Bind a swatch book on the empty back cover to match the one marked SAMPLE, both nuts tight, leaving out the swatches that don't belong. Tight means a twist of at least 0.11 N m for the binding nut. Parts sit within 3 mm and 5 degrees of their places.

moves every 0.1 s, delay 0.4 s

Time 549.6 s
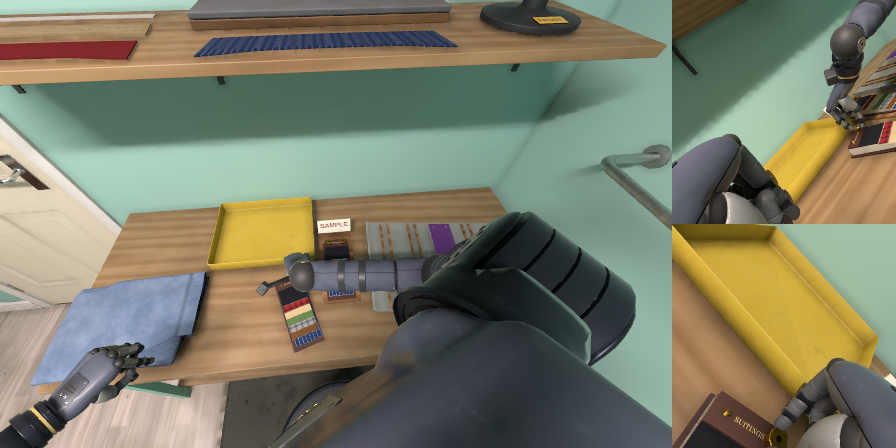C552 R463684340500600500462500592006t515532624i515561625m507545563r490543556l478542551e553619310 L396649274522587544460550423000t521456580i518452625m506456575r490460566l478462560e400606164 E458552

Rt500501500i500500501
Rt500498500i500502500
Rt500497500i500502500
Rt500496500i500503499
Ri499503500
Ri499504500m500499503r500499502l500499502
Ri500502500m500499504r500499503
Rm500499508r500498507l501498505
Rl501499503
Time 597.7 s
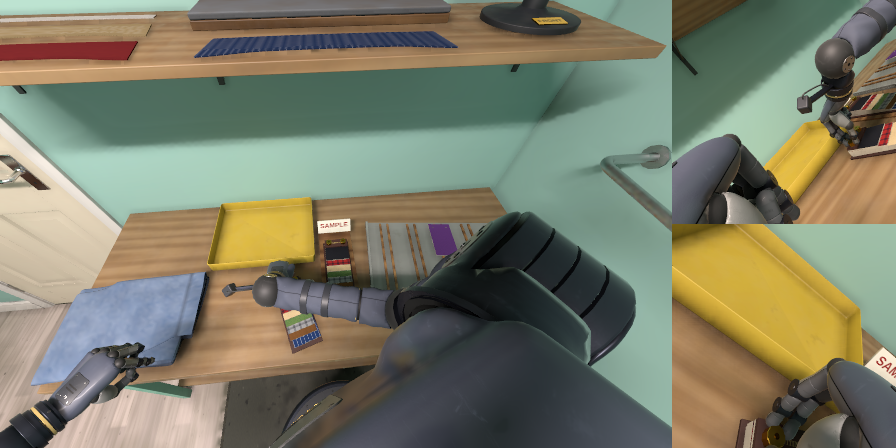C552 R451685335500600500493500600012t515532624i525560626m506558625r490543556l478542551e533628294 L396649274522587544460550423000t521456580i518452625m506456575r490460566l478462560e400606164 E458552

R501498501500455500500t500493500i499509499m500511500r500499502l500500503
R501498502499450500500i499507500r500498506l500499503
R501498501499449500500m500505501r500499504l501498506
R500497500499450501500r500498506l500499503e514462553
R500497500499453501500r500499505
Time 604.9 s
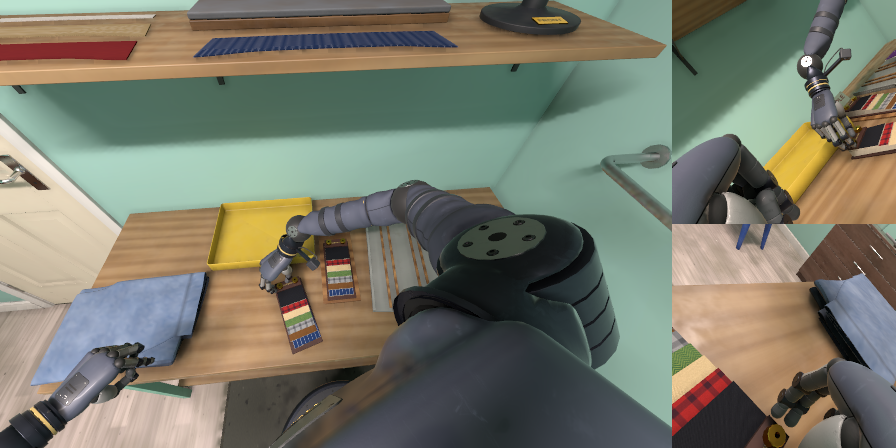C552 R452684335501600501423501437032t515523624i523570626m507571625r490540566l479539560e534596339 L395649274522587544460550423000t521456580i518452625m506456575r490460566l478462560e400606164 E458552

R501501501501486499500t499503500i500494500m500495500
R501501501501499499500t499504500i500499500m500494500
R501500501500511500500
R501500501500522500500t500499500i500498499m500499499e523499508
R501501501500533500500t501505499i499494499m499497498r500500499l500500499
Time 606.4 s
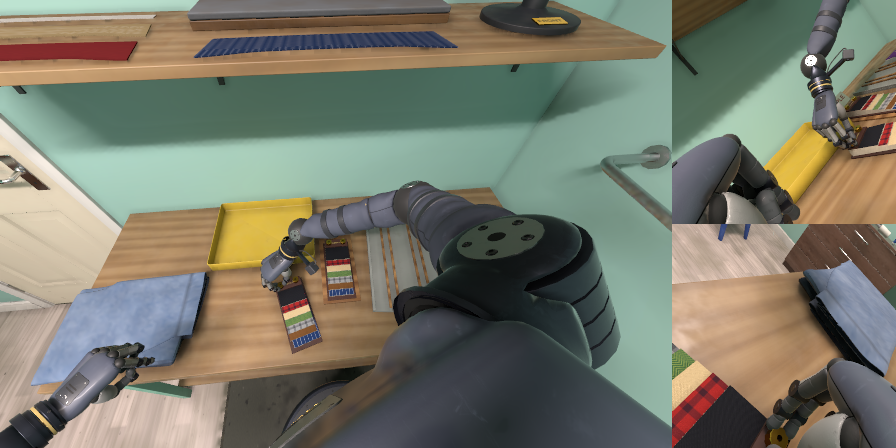C552 R452685335501600500409501458010t514533624i523558625m506559625r490540561l480539555e538595339 L396649274522587544460550423000t521456580i518452625m506456575r490460566l478462560e400606164 E458552

R500500498501533500500
R500500498501537500500t503513496r499501499l500501499
R500500498500541500500
R500500499500544500500
R500500499501544500500r500501499l500501499
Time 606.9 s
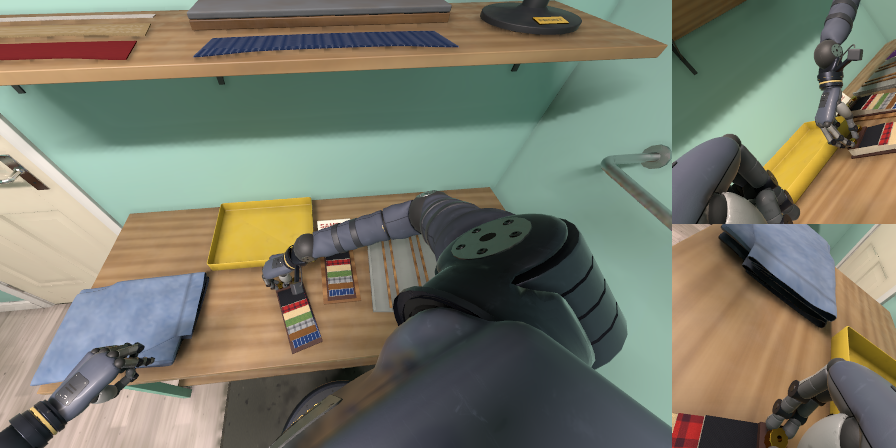C552 R451685334500600500400500509012t514532624i524558626m506559626r490541558l479540552e547601333 L396649274522587544460549423000t521456580i518452625m506456575r490460566l478462560e400606163 E458552

R500500499501544500500
R499500499500544499500e471523462
R499500499500544499500
R499500499500544499500
R499500498500537499500
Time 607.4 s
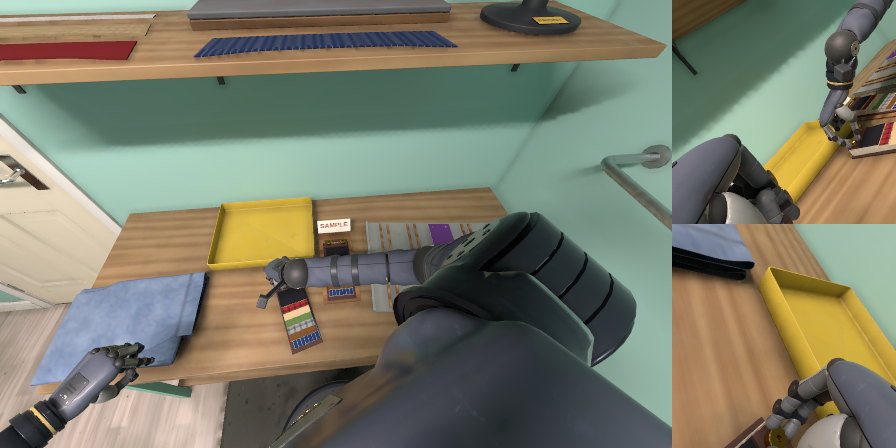C552 R451685334499600500432500574012t514532624i524558626m506559626r490542556l478541551e548619312 L396649274522587544460550423000t521456580i518452625m506456575r490460566l478462560e400606164 E458552

R499500498500528499500e471503485
R500501498500516499500
R500500499500506499500
hold
Rt501511497i499493498m500493497r500501500
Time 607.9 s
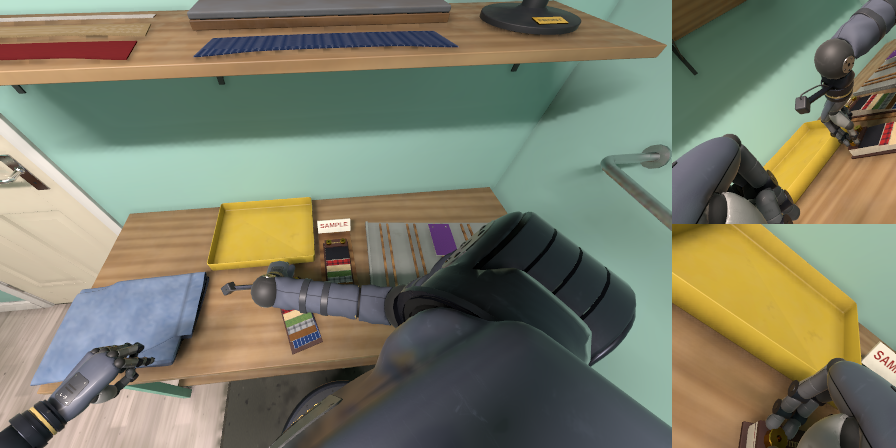C552 R451685334499600500502500600012t514532624i524558626m506559626r490542556l478541551e531628294 L396649274522587544460550423000t521456580i518452625m506456575r490460566l478462560e400606164 E458552

Rt501510497i499494498m500494498
Rt500504499i499497499m500497499
Rt500500499i499500500m500500499r500499500
Rt500499500i499501500m500501500
Rt500498500i500502500m500503500
Rt500496500i500504499m500504500
Rt501493500i500510499m500508499r500499504l500500502
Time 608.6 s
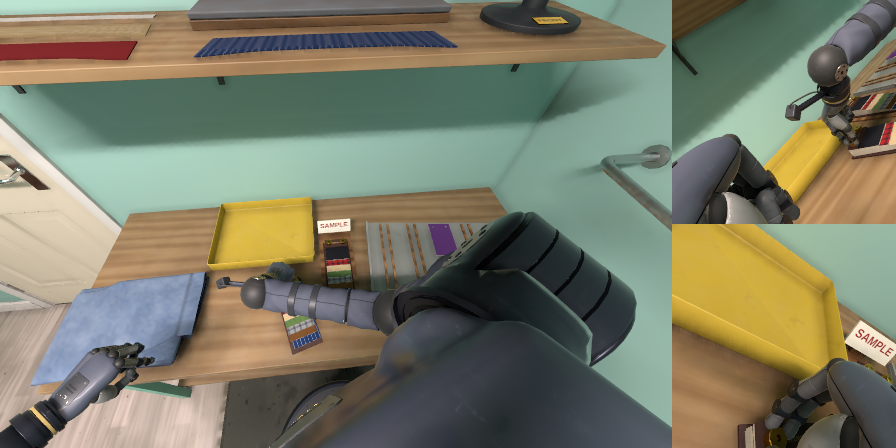C552 R451685334500600500517500599013t514531624i524559626m506560626r490543556l478542551e526628293 L396649274522587544460550423000t521456580i518452625m506456575r490460566l478462560e400606164 E458552

Rt501496500l500499503
Ri500505500r500497504l500498506
Rr500499505l500499503
hold
Rr500501503l500500502
Rr500500502
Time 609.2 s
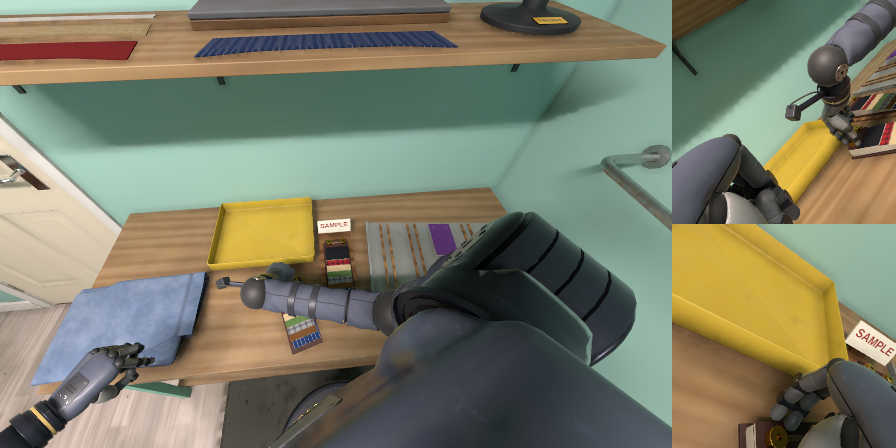C552 R451685334500600500516500599028t515526624i524569625m506568625r490541559l478541553e526628293 L396649274522587544460550423000t521456580i518452625m506456575r490460566l478462560e400606164 E458552

R500496500500494500500r500500502
R501491500500486500500l501500502
R505491502500482500500r500500501
R511493505500481500500
R518496508500481500500l500499501
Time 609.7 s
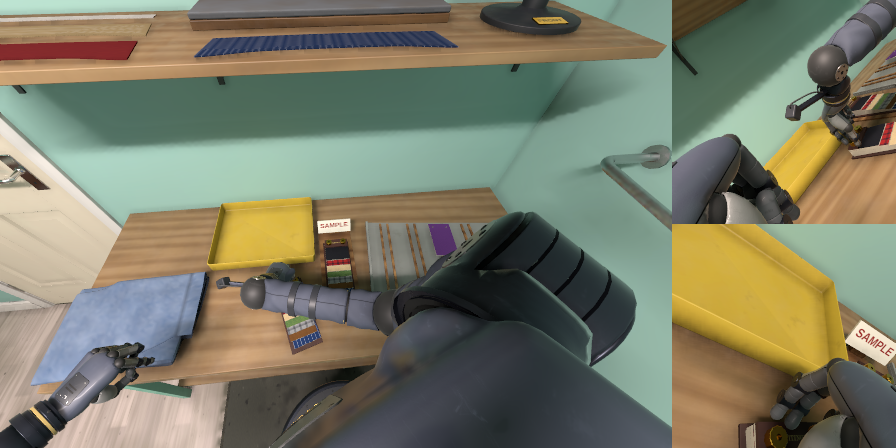C552 R451685334500600500516500599028t515526624i524569625m506569625r490540565l478540557e526628293 L396649274522587544460550423000t521456580i518452625m506456575r490460566l478462560e400606164 E458552

R524498510500481500500
R523499510500481501500
R518500508499481501500e533485520
R510500505499479500500e525484522
R503500502500475500500e520483522
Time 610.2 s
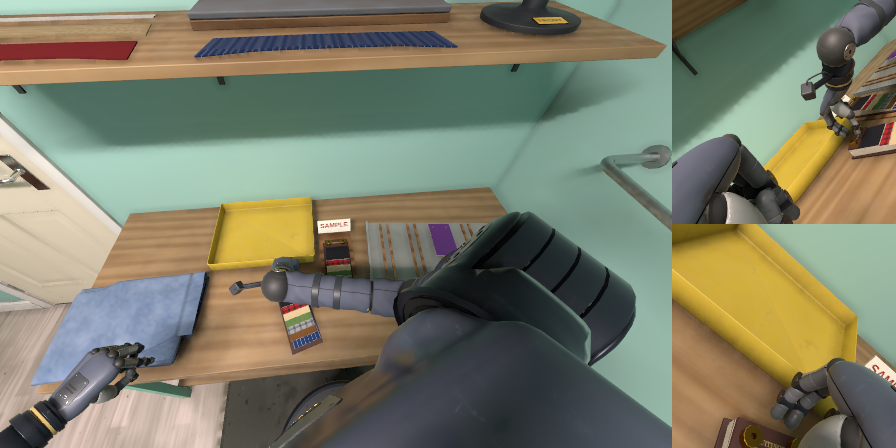C552 R457681336501600501483499598028t515526624i524569625m506569625r490540566l479539559e539626299 L396649274522587544460550423000t521456580i518452625m506456575r490460566l478462560e400606164 E458552

R499500500500465500500
R500500500500454500500
R501500500499451500500
R501500501499453500500
R500500501499458501500
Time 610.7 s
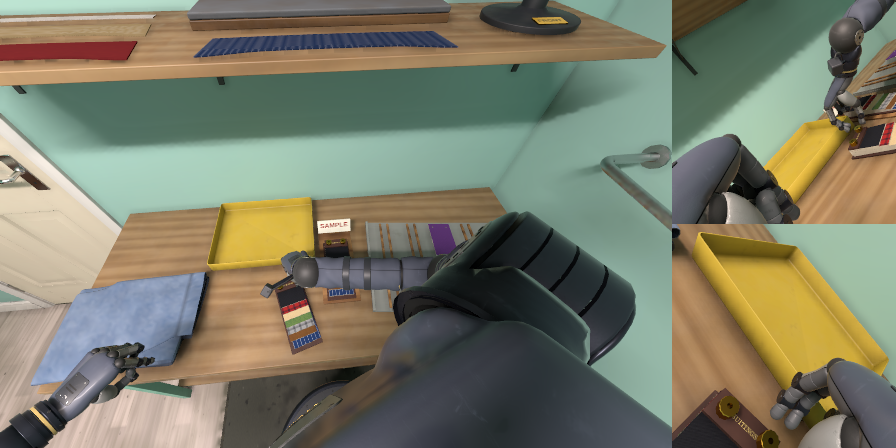C552 R463681339500600500444500583028t515526624i524569625m506569625r490540566l479539560e555619309 L396649274522587544460550423000t521456580i518452625m506456575r490460566l478462560e400606164 E458552

R500499501499465501500
R500499502500476501500e486472527
R500499502500489500500
hold
hold
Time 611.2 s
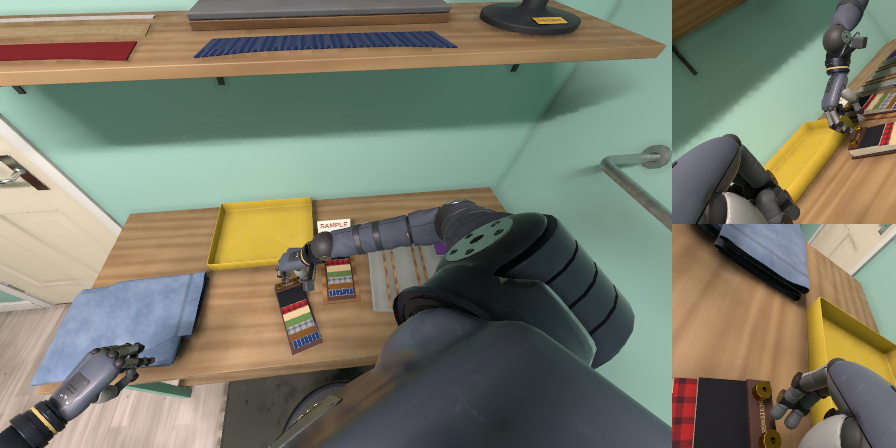C552 R463682339500600500401500514028t515526624i524569625m506569625r490540566l479539560e559601330 L396649274522587544460550423000t521456580i518452625m506456575r490460566l478462560e400606164 E458552

hold
R500506499t500501500
R501511499t500505499i499498500m500498500r500500499l500500499
R502509499t500504500i500496500m501496500r500501500l501500500
R501504500i500496500r500500501
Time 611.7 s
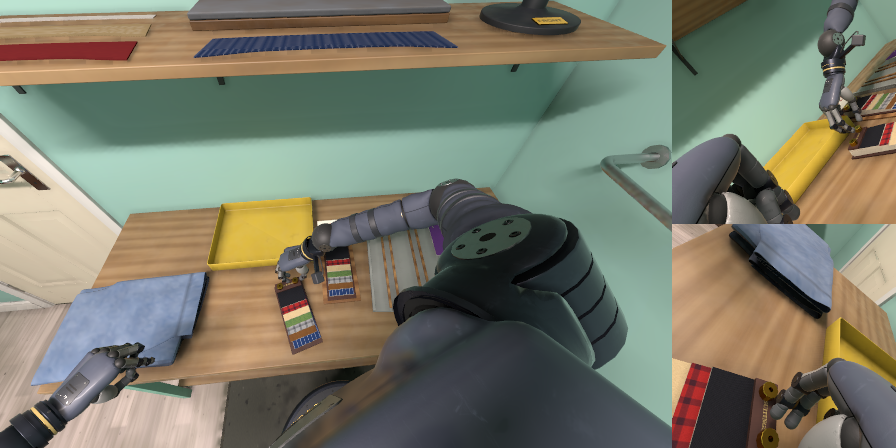C552 R463681339500600500400500499028t515526624i524569625m506569625r490540566l479539560e555593337 L396649274522587544460550423000t521456580i518452625m506456575r490460566l478462560e400606164 E458552

Rt500502500i500496500m500496500r500500501
R500501499500502500500t500503500i500496500m500496500
R500500499500509500500i500496500m500496500
R500500499499518500500t500502500i500495500m500496500
R500500499500528500500i500501500m500501500
